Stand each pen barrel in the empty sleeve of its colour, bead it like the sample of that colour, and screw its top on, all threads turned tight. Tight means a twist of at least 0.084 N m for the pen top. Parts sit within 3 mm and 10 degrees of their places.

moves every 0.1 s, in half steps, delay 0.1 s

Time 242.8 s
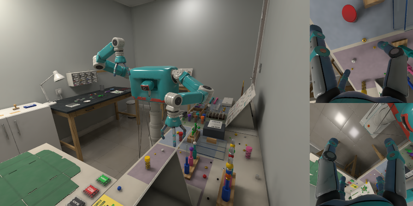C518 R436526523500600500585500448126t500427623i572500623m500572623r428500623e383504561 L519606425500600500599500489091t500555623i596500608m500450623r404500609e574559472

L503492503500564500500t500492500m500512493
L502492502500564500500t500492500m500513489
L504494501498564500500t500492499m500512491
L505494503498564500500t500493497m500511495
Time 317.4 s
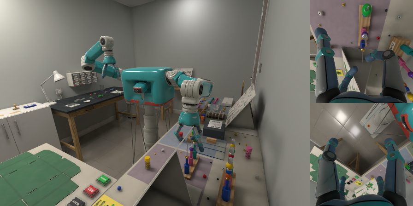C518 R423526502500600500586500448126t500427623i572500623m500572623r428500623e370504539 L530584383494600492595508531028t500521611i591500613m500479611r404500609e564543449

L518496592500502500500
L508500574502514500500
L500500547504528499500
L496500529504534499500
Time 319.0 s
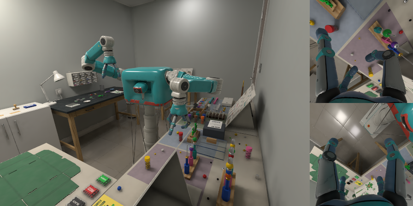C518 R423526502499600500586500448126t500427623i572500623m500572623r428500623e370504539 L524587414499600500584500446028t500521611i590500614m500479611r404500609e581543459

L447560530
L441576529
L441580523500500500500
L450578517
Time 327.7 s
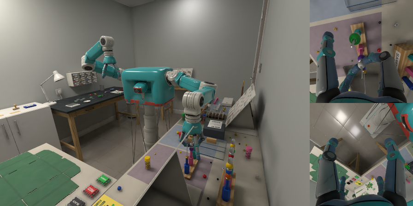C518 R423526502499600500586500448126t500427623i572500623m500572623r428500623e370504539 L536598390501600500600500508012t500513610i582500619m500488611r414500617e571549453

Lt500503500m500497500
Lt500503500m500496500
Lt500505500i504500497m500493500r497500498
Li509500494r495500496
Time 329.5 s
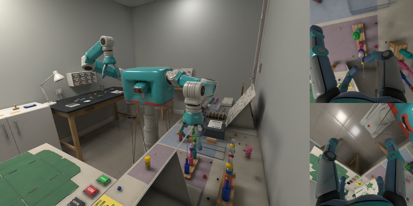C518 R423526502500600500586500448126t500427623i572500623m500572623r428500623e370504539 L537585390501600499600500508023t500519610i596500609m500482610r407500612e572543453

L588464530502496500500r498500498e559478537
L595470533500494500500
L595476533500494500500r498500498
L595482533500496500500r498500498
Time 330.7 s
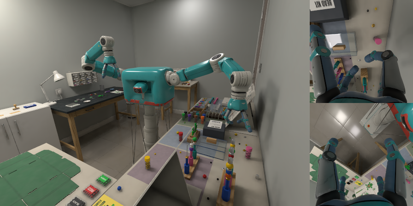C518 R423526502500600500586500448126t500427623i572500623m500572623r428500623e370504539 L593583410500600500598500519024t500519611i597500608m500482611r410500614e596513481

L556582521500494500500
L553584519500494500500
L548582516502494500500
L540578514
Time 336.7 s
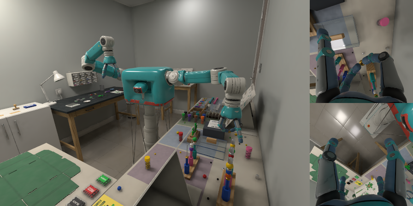C518 R423526502499600500586500448126t500427623i572500623m500572623r428500623e370504539 L578585398500600500600500505009t500512611i589500615m500490612r414500616e593531469

L402468511500514500500
L403474517500512502500
L410484519500510502500
L420494517500510500500
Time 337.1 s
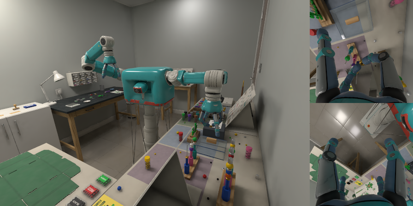C518 R423526502499600500586500448126t500427623i572500623m500572623r428500623e370504539 L556578399500600500600500495009t500512611i589500615m500490612r414500616e588533464

L445510512
L471520506
L489516504
hold
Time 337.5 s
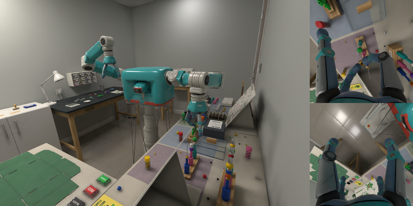C518 R423526502499600500586500448126t500427623i572500623m500572623r428500623e370504539 L543580402501600500600499491009t500512611i589500615m500490612r414500616e584536460

hold
hold
hold
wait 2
L499510504
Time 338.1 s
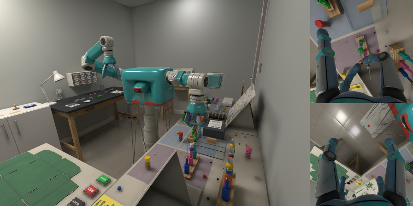C518 R423526502499600500586500448126t500427623i572500623m500572623r428500623e370504539 L543581402500600500600500491009t500512611i589500615m500490612r414500616e584536460

L499522506
L499524506
L499520504
L498516502
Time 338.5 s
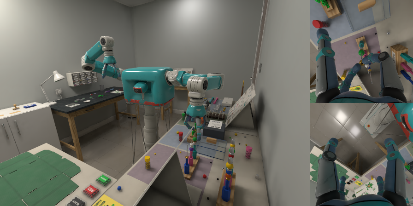C518 R423526502499600500586500448126t500427623i572500623m500572623r428500623e370504539 L543585402500600500600500491009t500512611i589500615m500490612r414500616e585538461

L500512500
L502516502
L502520502
L500522502
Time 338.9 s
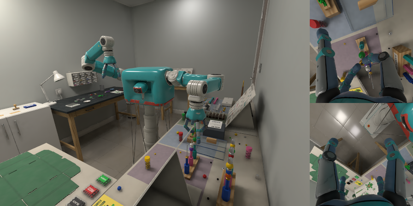C518 R423526502500600500586500448126t500427623i572500623m500572623r428500623e370504539 L543589403500600500600500491009t500512611i589500615m500490612r414500616e585539461

L500520502
L500512502
hold
L502498502498500500500
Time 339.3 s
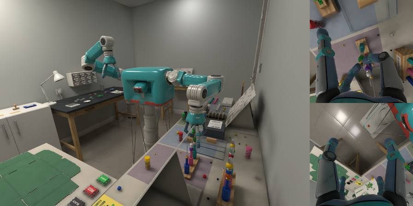C518 R423526502499600500586500448126t500427623i572500623m500572623r428500623e370504539 L542594403500600500600500491009t500512611i589500615m500490612r414500616e585541461

hold
hold
Lm500502498
Lt500499499i501500500m500501499
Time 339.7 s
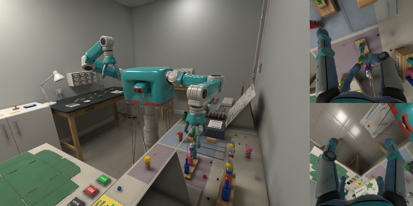C518 R423526502499600500586500448126t500427623i572500623m500572623r428500623e370504539 L543594403500600499600500491009t500512611i589500615m500490612r414500616e585541462

Lt500501500m500499500
Lt500502500m500498500
Lt500504500i500500501m500496500
Lt500506500i503500498m500492500r495500497
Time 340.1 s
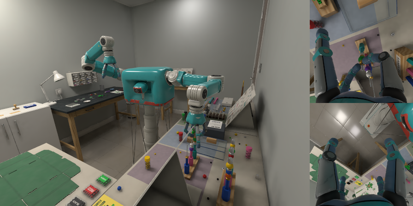C518 R423526502499600500586500448126t500427623i572500623m500572623r428500623e370504539 L543594403500600499600500491010t500513611i589500614m500489611r414500616e585541462

Li505500496r493500495
Lr493500494
Li504500496m500498500r494500496
hold
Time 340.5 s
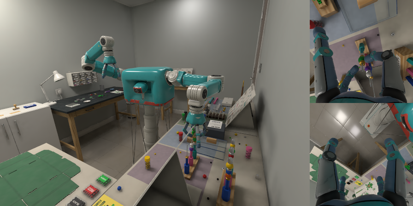C518 R423526502499600500586500448126t500427623i572500623m500572623r428500623e370504539 L543594403500600499600500491023t500518611i593500611m500482611r408500612e585541462

Li502500498
Li503500497r499500499
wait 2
L500472500
L500450500
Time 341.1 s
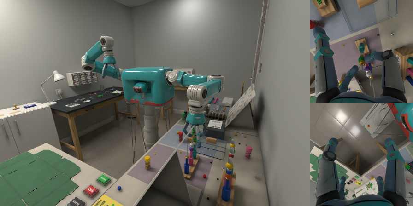C518 R423526502499600500586500448126t500427623i572500623m500572623r428500623e370504539 L543594403500600499600500491024t500519611i593500612m500481611r404500609e585541462

L500444502
L500452502
L502470502
hold
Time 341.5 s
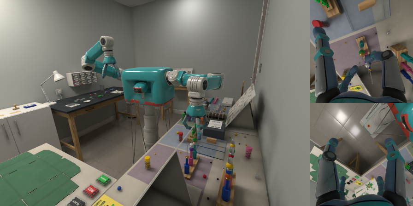C518 R423526502499600500586500448126t500427623i572500623m500572623r428500623e370504539 L542583403500600499600500491024t500519611i593500612m500481611r404500609e585537461

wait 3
Li502500498
Lt500506506i499500501m500494506r503500503
Lt500520512i492500505m500477513r510500508
Lt500539513i485500509m500462513r518500512
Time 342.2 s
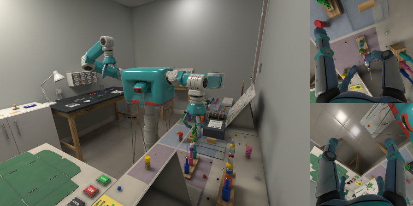C518 R423526502499600500586500448126t500427623i572500623m500572623r428500623e370504539 L543582403500600499600500491031t500522615i591500613m500478615r405500610e585536461

Lt500542507i483500509m500455506r520500512
Lt500533500m500466499
Lm500482497
Lt500507498
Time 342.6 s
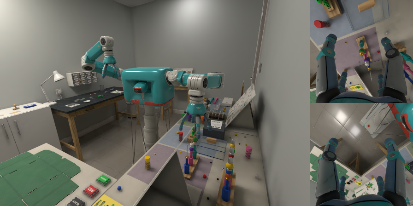C518 R423526502499600500586500448126t500427623i572500623m500572623r428500623e370504539 L543582403500600499600500491124t500569625i574500622m500431625r425500622e585536461

hold
Lt500496499i495500500m500503499r505500500
L507498503500502500500t500488499i487500500m500511499r513500500
L513500505500504500500t500489500i488500500m500511500
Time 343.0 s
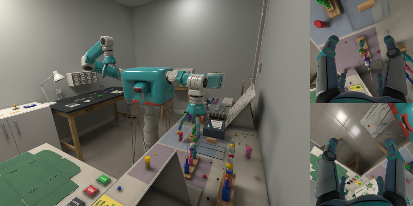C518 R423526502499600500586500448126t500427623i572500623m500572623r428500623e370504539 L543582403500600499600500491125t500569623i570500623m500431624r430500624e585536461

L521500510500506500500t500490500i489500500m500511500r511500500
L525500513500506500500t500494500i489500500m500511500r511500500
L534502515502508502500t500495500i488500500m500511500r511500500
L541504518502512502500t500495500i489500500m500511500r511500500
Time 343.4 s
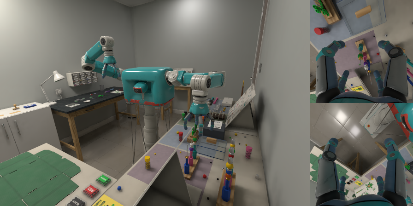C518 R423526502500600500586500448126t500427623i572500623m500572623r428500623e370504539 L547583405500600500599500486098t500556623i554500623m500445623r445500624e588535464

L547504519500514500500t500494500i488500500m500511500r511500500
L554504521500514500500t500493500i488500500m500512500r511500500
L556506525502514500500t500492500i488500500m500512500r512500500
L558508524502516500500t500491500i488500500m500512500r512500500
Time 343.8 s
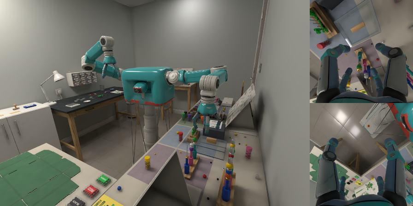C518 R423526502500600500586500448126t500427623i572500623m500572623r428500623e370504539 L558585409500600501597500476077t500549623i540500623m500459623r458500624e594529470

L562508524500516500500t500492500i488500500m500512500r512500500
L565506525500516500500t500489500i487500500m500513500r513500500
L565506527502518500500t500488500i489500500m500512500r512500500
L567508529502518500500t500487500i494500500m500506500r506500500
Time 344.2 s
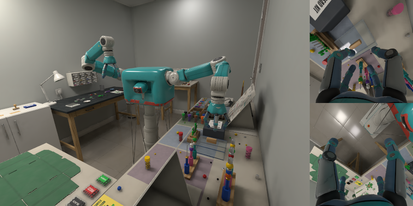C518 R423526502499600500586500448126t500427623i572500623m500572623r428500623e370504539 L572587415500600502593501464051t500537624i526500624m500473624r473500624e597517479

L569510528502518500500t500487499i496500499m500505499r505500499
L570510530502518500500t500497499i495500498m500505498r505500498
L570510532502518500500t500496498i490500496m500510496r511500496
L571512534502520500500t500499500i500500501m500501500r501500500
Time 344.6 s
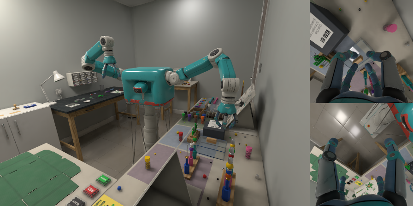C518 R423526502499600500586500448126t500427623i572500623m500572623r428500623e370504539 L587589421500600504587502451032t500526623i520500622m500480622r480500622e595506484

L571514538502522500500t500496499i498500499m500503499r503500499
L572516540502522500500t500494499i495500498m500505498r505500498
L572518542502520500500t500499501i503500501m500497501r497500501
L571522544502520498500t500501501i501500501m500498501r499500501
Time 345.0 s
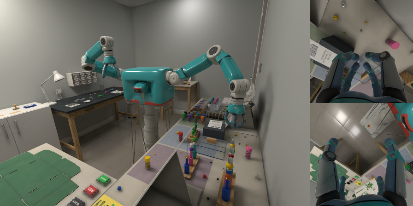C518 R423526502500600500586500448126t500427623i572500623m500572623r428500623e370504539 L603593430501600505578503438022t500520622i515500621m500485621r485500621e594501487

L566526549502522498500t500498499i497500499m500503499r503500499
L557530557502524500500t500499500i503500501m500496501r496500501
L546538564502524500500
L535544568502522498500t500501501m500495502r495500502
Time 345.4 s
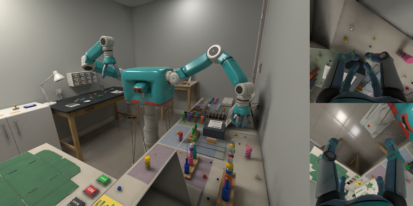C518 R423526502500600500586500448126t500427623i572500623m500572623r428500623e370504539 L616600442502600507567503426024t500520622i517500622m500483622r483500622e595500489

L524550562503518497500
L517550552502514498500
L511544534502508500500
L506532517
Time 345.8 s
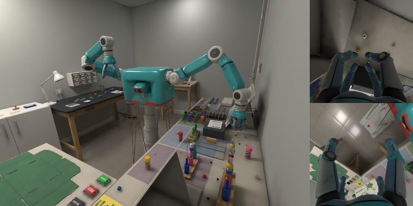C518 R423526502499600500586500448126t500427623i572500623m500572623r428500623e370504539 L621611454504600508557504418028t500521623i520500623m500479623r479500623e596501490

L502518508500500500500
hold
L500498500
hold
hold
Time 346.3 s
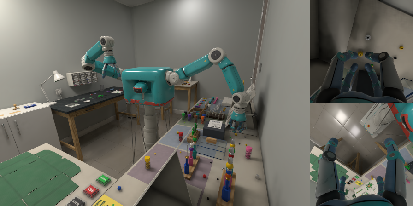C518 R423526502499600500586500448126t500427623i572500623m500572623r428500623e370504539 L622615456504600508557504418028t500521623i520500623m500479623r479500623e597504489

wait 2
L503512505
L506526509
L506528507
L505522503
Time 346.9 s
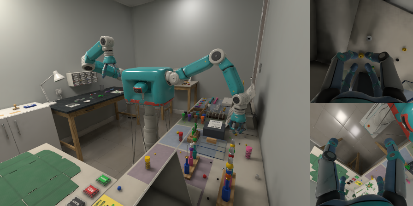C518 R423526502499600500586500448126t500427623i572500623m500572623r428500623e370504539 L622618456504600508557504418028t500521623i520500623m500479623r479500623e598506488

L500516502
L500512502
hold
hold
